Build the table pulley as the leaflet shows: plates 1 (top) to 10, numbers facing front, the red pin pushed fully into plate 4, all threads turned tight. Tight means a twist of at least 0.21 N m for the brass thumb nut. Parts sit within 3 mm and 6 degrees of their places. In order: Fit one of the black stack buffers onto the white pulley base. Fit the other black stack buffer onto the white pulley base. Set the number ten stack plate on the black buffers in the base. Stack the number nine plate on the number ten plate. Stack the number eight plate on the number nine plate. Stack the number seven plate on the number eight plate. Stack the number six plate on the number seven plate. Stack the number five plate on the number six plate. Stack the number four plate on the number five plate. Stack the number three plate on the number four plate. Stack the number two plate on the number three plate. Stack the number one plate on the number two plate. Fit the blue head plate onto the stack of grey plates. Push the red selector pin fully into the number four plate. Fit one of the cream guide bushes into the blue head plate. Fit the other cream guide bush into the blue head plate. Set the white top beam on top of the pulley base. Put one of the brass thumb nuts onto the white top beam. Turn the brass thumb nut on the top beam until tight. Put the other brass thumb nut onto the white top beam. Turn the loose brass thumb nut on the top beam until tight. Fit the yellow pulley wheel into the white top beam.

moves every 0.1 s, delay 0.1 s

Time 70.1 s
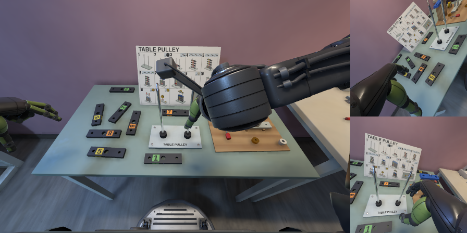C548 R519570316474595514542498591056t514512624i524582626m506583625r490540566l479539560e597525299 L402576305500600500457500410096t515512623i524395624m506394625r490460566l479461560e370554218 E500549

R556498533499493497500
R556502536499493496500
R556502536499493496500
R556502536499493496500e532519461
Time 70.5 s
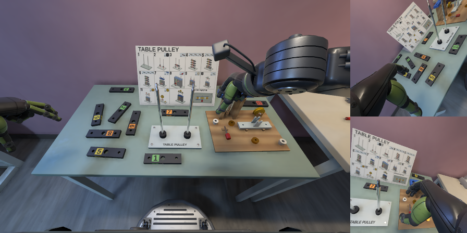C548 R543570331477597509532499595056t515512624i524582626m506583625r490540566l479539560e620537282 L401576305500600500457500410096t515512623i524395624m506394625r490460566l479461560e370554217 E500549

R556503536499493496500e524514466
R555505537500493496500
R553509538500492495500
R550513540500490495500
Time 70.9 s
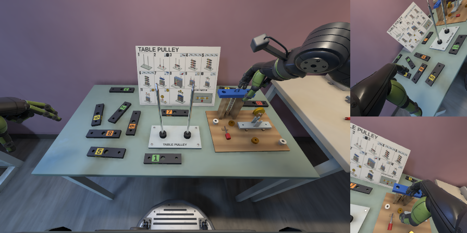C548 R564572344481598506523499597056t514512624i524582626m506583625r490540566l479539560e627541272 L401576305500600500457500410096t515512623i524395624m506394625r490460566l479461560e369554218 E500549

R549516542500489495500
R548518542500488494500
R546519542500488494500
R542523540501489495500
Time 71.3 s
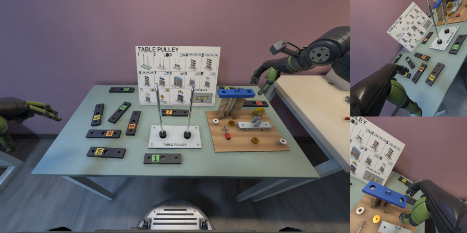C548 R588580364489599502504499600056t514512624i524582626m506583625r490540566l479539560e627547271 L401576305500600500457500410096t515512623i524395624m506394625r490460566l479461560e369554217 E500549

R540529539501489494500e490504519
R534538536501490494500
R529545533501491494500
R525549530501492494500
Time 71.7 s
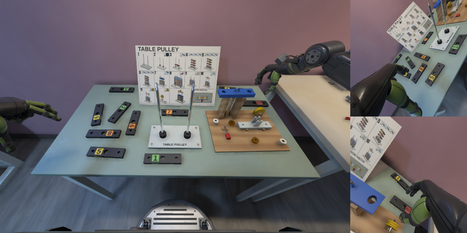C548 R605596379496600501489499599056t514512624i524582626m506583625r490540566l479539560e622550280 L401576305500600500457500410096t515512623i524395624m506394625r490460566l479461560e369554217 E500549

R522549528501493494500
R516545521501494496500
R508538513501496497500
R502526506
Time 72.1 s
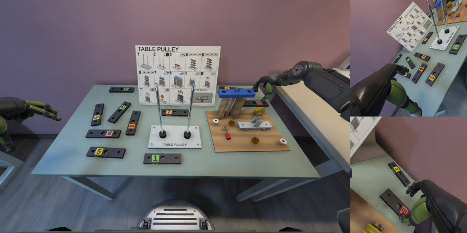C548 R613615388503600502481499598056t514512624i524582626m506583625r490540566l479539560e615559289 L401576305500600500457500410096t515512623i524395624m506394625r490460566l479461560e369554217 E500549

R499515502
R499506500
hold
hold
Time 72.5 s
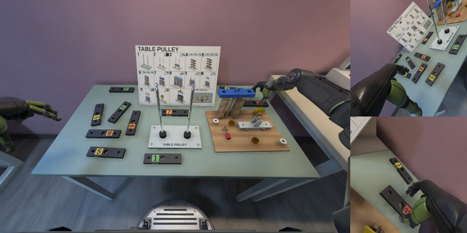C548 R613619389503600502480499598056t515512624i524582626m506583625r490540566l479539560e614561290 L401576305500600500457500410096t515512623i524395624m506394625r490460566l479461560e369554217 E500549

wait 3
R499499500
R498499500
hold
hold
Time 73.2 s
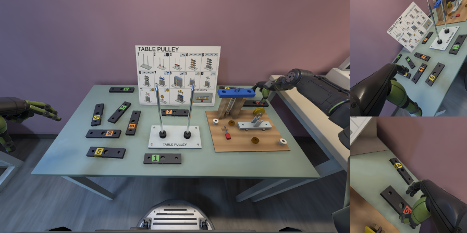C548 R613619389503600502480499598056t515512624i524582626m506583625r490540566l479539560e614561290 L401576305500600500457500410096t515512623i524395624m506394625r490460566l479461560e369554217 E500549

R500499499
hold
R500501499
R499505499500499500500
R498510498
R498514498
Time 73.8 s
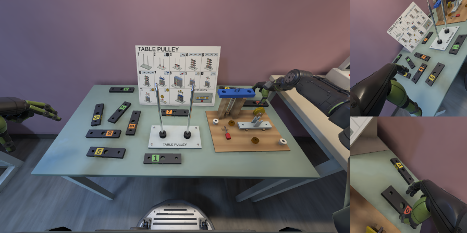C548 R612621388503600502480499598056t514512624i524582626m506583625r490540566l479539560e614562290 L401576305500600500457500410096t515512623i524395624m506394625r490460566l479461560e369554217 E500549

R499513499
R499510499
R500505500
hold
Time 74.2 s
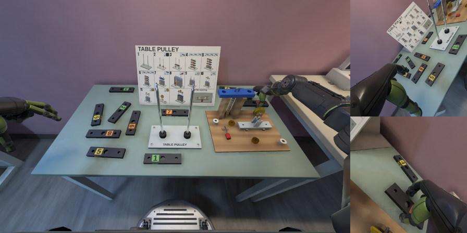C548 R612626388503600502479499598056t514511624i524582626m506583625r490540566l479539560e613565290 L401576305500600500457500410096t515512623i524395624m506394625r490460566l479461560e369554217 E500549

Rt501500500
hold
Rt501505500i500495500m500495500
R500502499
Ri500495500m500495500
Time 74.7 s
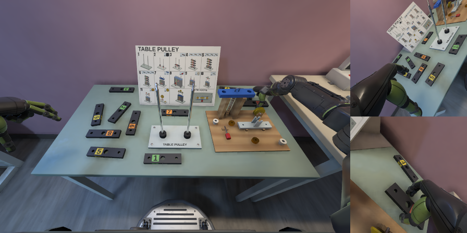C548 R612626388503600502479499598053t515512624i524580626m506580625r490540566l479539560e613565290 L401576305500600500457500410096t515512623i524395624m506394625r490460566l479461560e369554218 E500549

Rt500505500i500494500m500495500
Ri500494500m500495500
Rt501500500i500498500m500495500
Ri500500499m500495500
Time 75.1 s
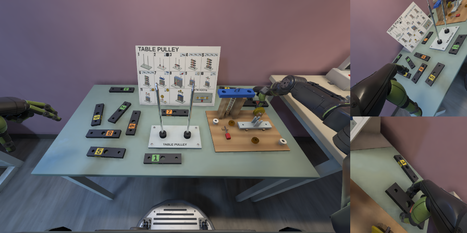C548 R612626388503600502479499598046t514513624i524574626m506574625r490540566l479539560e613565290 L401576305500600500457500410096t515512623i524395624m506394625r490460566l479461560e369554218 E500549

Ri500501500m500495500
Rt501500500m500495500
Rm500495500
Rt501505500i499498499m500499499
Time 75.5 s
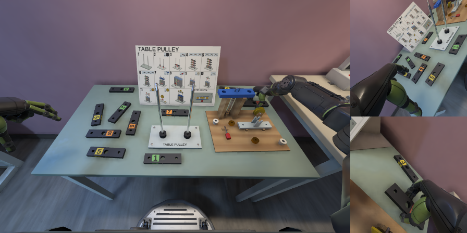C548 R612626388503600502479499598044t514513624i524575626m506569626r490540566l479539560e613565290 L401576305500600500457500410096t515512623i524395624m506394625r490460566l479461560e369554217 E500549

Rt501514499i499493499m500495498r500501498l500501498
Rt502525496i499489498m500490496r500500497l501500497
Rt503531493i499487497m500487495l501501497
Ri499488497r500500497l501501497
Rt503530492i499486497m499485495r500500497
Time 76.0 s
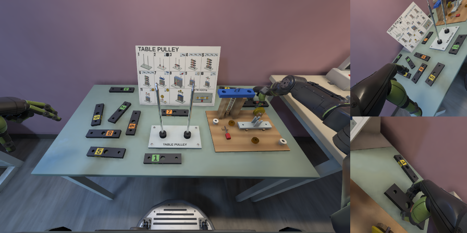C548 R612626388503600502479499598035t515519624i524570625m507567625r490540563l479540556e613565290 L401576305500600500457500410096t515512623i524395624m506394625r490460566l479461560e369554218 E500549

Rm499484494l500500498
Ri498486497r500500497l500500498
Rl500500498
hold
Rt503530491r499501498l500501498
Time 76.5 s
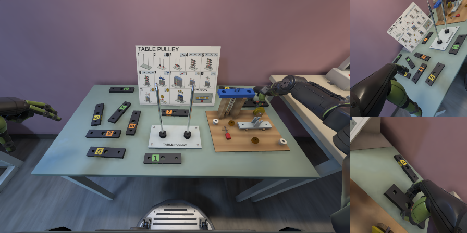C548 R612626388503600502479499598034t515519624i523569625m506566625r491540559l479540553e613565290 L401576305500600500457500410096t515512623i524395624m506394625r490460566l479461560e369554218 E500549

hold
hold
Rr500501499l500501499
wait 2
R501497500r500501499
R501490500e503492498
R500476496501498500500
R499461490501496500500
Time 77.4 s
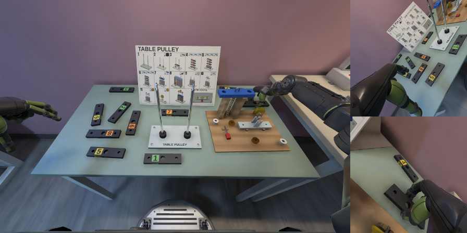C549 R612625387503600502479499598034t515519624i523570625m506567625r490542556l478542551e615562288 L401576305500600500457500410096t515512623i524395624m506394625r490460566l479461560e369554217 E500549

R499449480501493500500
R499442472501491500500
R500441467500489501500
R499442466500487501500e517481474
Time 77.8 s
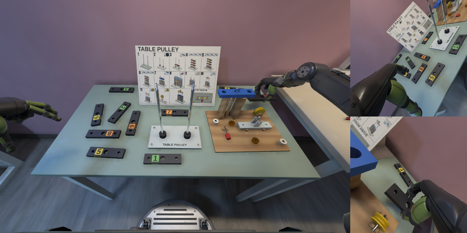C548 R611604378503600503468498595034t515519624i523570625m506567625r490542556l478542551e623554278 L401576305500600500457500410096t515512623i524395624m506394625r490460566l479461560e369554217 E500549

R495446466500485500500e513483476 Le500501502
R489451466500482500500e510488479
R480461465499477500500e506492486
R473468467500473501500e504493491
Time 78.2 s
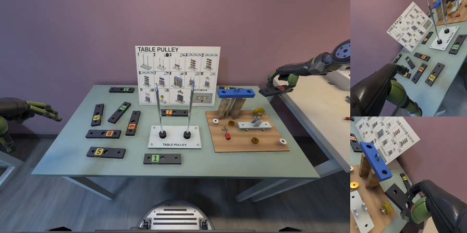C548 R608583364502600504446497584034t515519624i523570625m506567625r490542556l478542551e628549269 L401576305500600500457500410096t515512623i524395624m506394625r490460566l479461560e369554218 E500549

R469477468500471501500t501529492r500501500
R466481468500470500500
R463488470499470500500
R460492472499469501500
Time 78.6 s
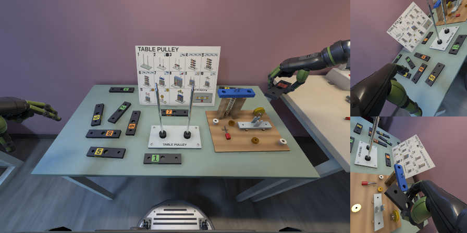C548 R595574350500600505416497555034t514519624i523570625m506567625r490543556l478542551e629548267 L401576305500600500457500410096t515512623i524395624m506394625r490460566l479461560e369554218 E500549

R458497472499469501500
R458499473500469500500
R459500473500469500500
R458500473500470501500e492498516
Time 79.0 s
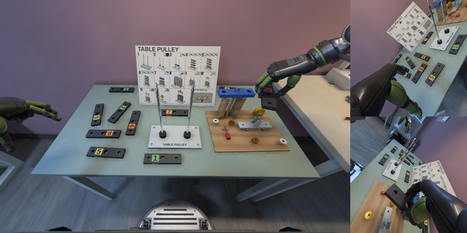C548 R580574340498600504402497518034t514519624i523570625m506567625r490543556l478542551e628549270 L401576305500600500457500410096t515512623i524395624m506394625r490460566l479461560e369554218 E500549

R458499473499470501500e491499517
R459499473499470500500e488500521
R459500473500470500500e485499524
R459499473500470501500e484500524
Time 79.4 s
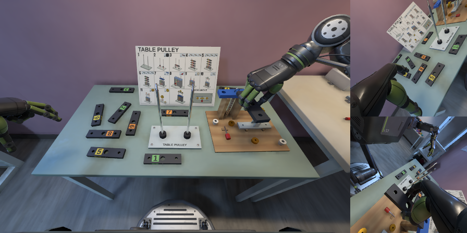C548 R560575327496600502406497467034t514519624i523570625m506567625r490543556l478542551e622549280 L401576305500600500457500410096t515512623i524395624m506394625r490460566l479461560e369554218 E500549

R459499473499470501500e480498527
R460499474499470500500
R460499475500470500500
R458498477500470501500t504529492m499483493
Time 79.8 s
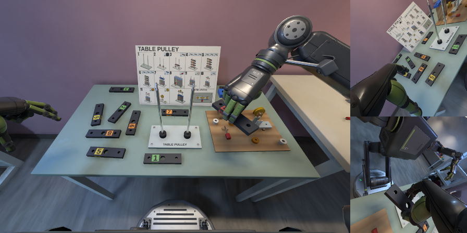C548 R542574315495600499430496429034t514519624i523570625m506567625r490543556l478542551e612548292 L401575305500600500457500410096t515512623i524395624m506394625r490460566l479461560e369554218 E500549

R455497483499471501500e457498536
R452495491499471500500e447494537
R449493497500470500500e438493535
R448492501500470500500e430491530
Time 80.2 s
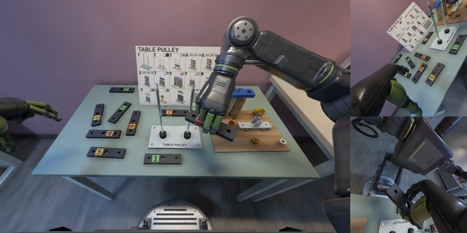C548 R522574309496600496468495405034t515519624i523570625m506567625r490543556l478542551e590547308 L401576305500600500457500410096t515512623i524395624m506394625r490460566l479461560e369554217 E500549

R449491502500472501500e430490522
R453492502500474501500e436481512
R466493501500480501500e452476504
R479495500501488500500t501530492e470479499
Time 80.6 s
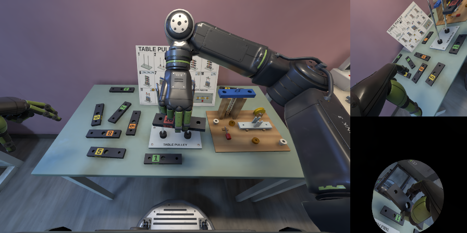C548 R501572310497600494508494401034t515519624i523570625m506567625r490543556l478542551e563539314 L402576305500600500457500410096t515512623i524395624m506394625r490460566l479461560e370554217 E500549

R492497500501494500500e484489499
Re495496499
hold
hold
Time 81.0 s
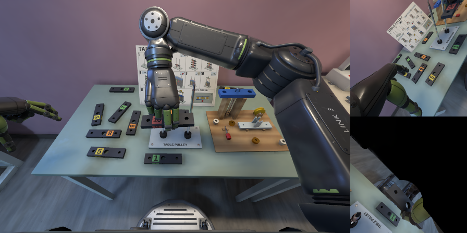C548 R497571310498600494516494402034t515519624i523570625m506567626r490543556l478542551e560536314 L402576305500600500457500410096t515512623i524395624m506394625r490460566l479461560e370554218 E500549

hold
hold
hold
R502498499
hold
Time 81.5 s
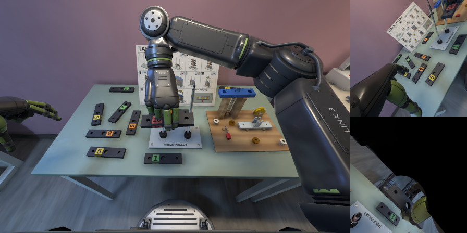C548 R497571310497600494516495401034t515519624i523570625m506567626r490543556l478542551e560536314 L402576305500600500457500410096t515512623i524395624m506394625r490460566l479461560e370554218 E500549

hold
hold
R501496499 L501497499
R501491499e499492500 L501492499e500491499
R501483499e499484500 L501484499e500483499
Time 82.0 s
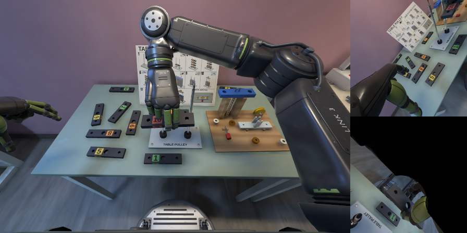C548 R497571310497600494516494401034t515519624i523570625m506567626r490543556l478542551e560535314 L402575305500600500457500410096t515512623i524395624m506394625r490460566l479461560e370553218 E500549

R501477499e499478500 L501478500e500479499
R501472499e498476500 L501474500e500478501
R501471499e498475499 L501473499e500477501
R501476499e498478499 L501477499e500481500
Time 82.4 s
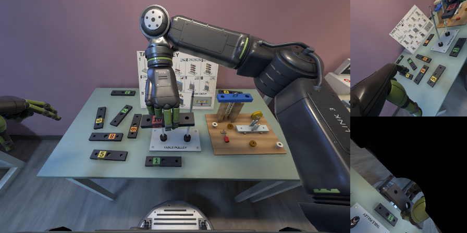C548 R497570310497600494516495401034t515519624i523570625m506567626r490543556l478542551e560536314 L402575305500600500457500410096t515512623i524395624m506394625r490460566l479461560e370554218 E500549

R501481499e499482500 L501482499e500484500
R501479499e499480500 L501479499e500482500
R501478499e499479500 L501479499e500480499
R501478499e499479500 L501479499e500479499
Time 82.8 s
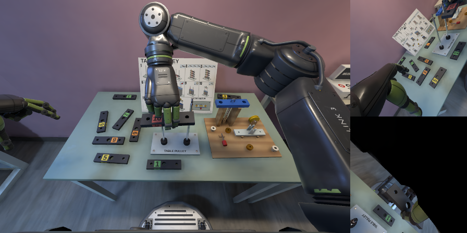C548 R497569310497600494516495401034t515519624i523570625m506567626r490543556l478542551e560534314 L402574305500600500457500410096t515512623i524395624m506394625r490460566l479461560e370553218 E500549

R501477499e499479500 L502479499e500479499
R501477499e499479500 L502478499e500479499
R501480499e499480500 L501481499e501479497
R501486499e500484500 L501487499e501482496
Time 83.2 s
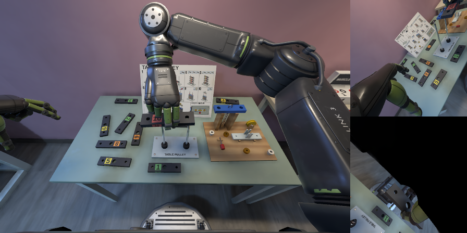C548 R497569310497600494516495401034t515519624i523570625m506567626r490543556l478542551e560536314 L402574305500600500457500410096t515512623i524395624m506394625r490460566l479461560e370554218 E500549

L501494498
hold
hold
hold
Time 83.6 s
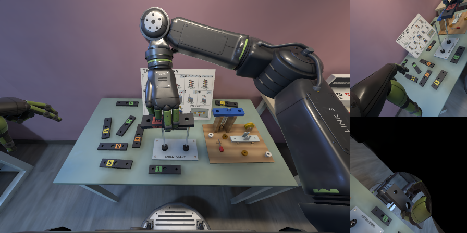C548 R497571310497600494516494401034t515519624i523570625m506567626r490543556l478542551e560536314 L402576305500600500457500410096t515512623i524395624m506394625r490460566l479461560e370554217 E500549

hold
B502500500
B511499500
B525499499
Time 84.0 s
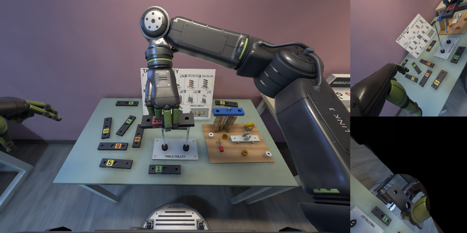C548 R497571310497600494516495401034t515519624i523570625m506567626r490543556l478542551e560536314 L402576305500600500457500410096t515512623i524395624m506394625r490460566l479461560e370554218 E500549

B537498498
B541498498
B537498499
B526499499
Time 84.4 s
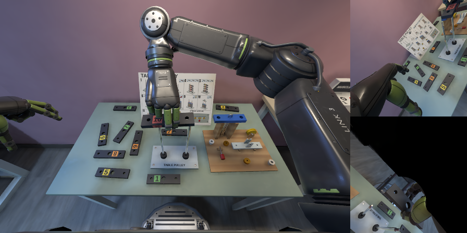C549 R497571310497600494516494401034t514519624i523570625m506567626r490543556l478542551e560536315 L402576305500600499457499410096t515512623i524395624m506394625r490460566l479461560e370554219 E500549

B510500499
hold
hold
Rt501529492i499487496m500483492
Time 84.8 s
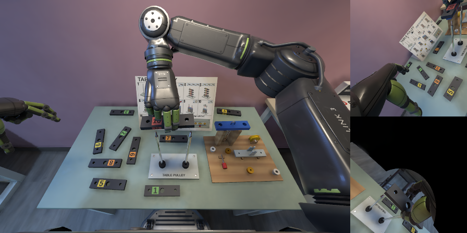C549 R497571309497600494516495401034t514519624i523570625m506567626r490543556l478542551e560536313 L402575303500600500457500410096t515512623i524395624m506394625r490460566l479461560e370554215 E500549

hold
hold
hold
hold
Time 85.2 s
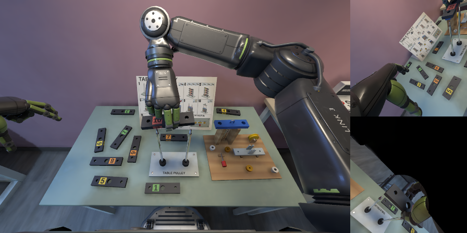C549 R497571310497600494516494401034t513519624i524569625m507567625r490543556l478542551e560536314 L402576305500600499457500410096t515512623i524395624m506394625r490460566l479461560e370554217 E500549

hold
Rt504530492m498483492
R501499499
R501503500
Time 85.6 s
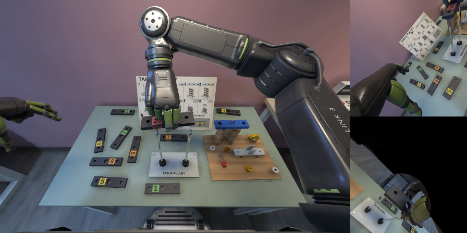C548 R497571310497600494516495401034t513519624i524569625m507567625r490543556l478542551e560536314 L402576305500600500457500410096t515512623i524395624m506394625r490460566l479461560e370554217 E500549

R500508499
R499511498
R499513498
R500511498
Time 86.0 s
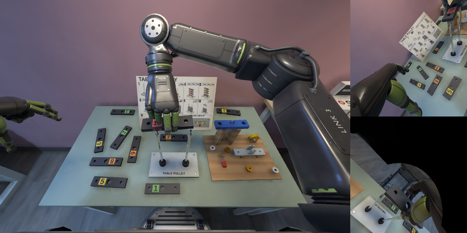C548 R497576310498600494516494401034t514519624i524569625m506567625r490543556l478542551e560540314 L402576305500600500457500410096t515512623i524395624m506394625r490460566l479461560e370554217 E500549

R500506499
R501501499
hold
L501499499
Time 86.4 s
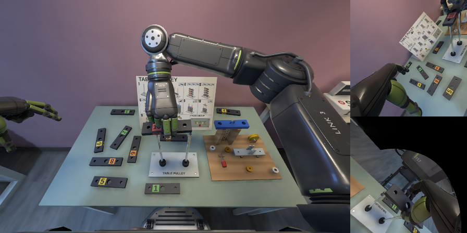C548 R496579310497600494516495401034t514519624i524569625m506567625r490543556l478542551e560541315 L402576305500600500457500410096t515512623i524395624m506394625r490460566l479461560e370554217 E500549

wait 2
R501498499500500501500
R504497500499501505500
R508497501497502509500
R514500503497502507500e519506499
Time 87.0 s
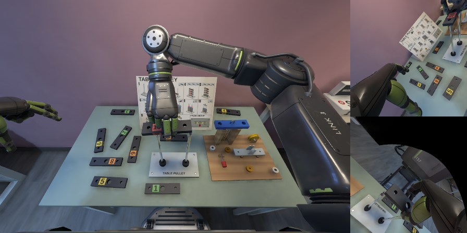C548 R497579310493599493516494401034t514519624i524569625m506567625r490543556l478542551e564543315 L402576305500600500457500410096t515512623i524395624m506394625r490460566l479461560e370554217 E500549

R517505504e515505499
R512510502500500501500e511507499
R505514500e504507500
R501514500e501506500
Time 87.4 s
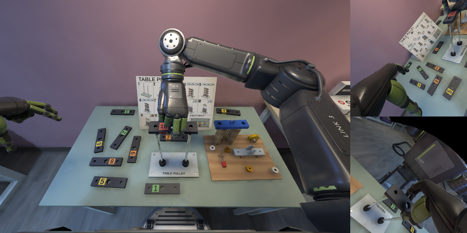C548 R502583311488599491515493401034t514519624i524569625m506566625r490543556l478542551e569546314 L402576305500600500457500410096t515512623i524395624m506394625r490460566l479461560e370554217 E500549

R500511499
R501504499
hold
hold
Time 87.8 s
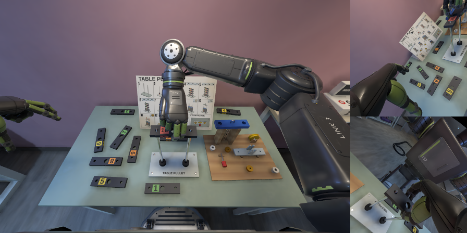C548 R502587312488599491515493401034t514519624i524569625m506566625r490543556l478542551e569547314 L402575305500600500457500410096t515512623i524395624m506394625r490460566l479461560e370554217 E500549

hold
R501498498
R502498498500499501500
R502499498
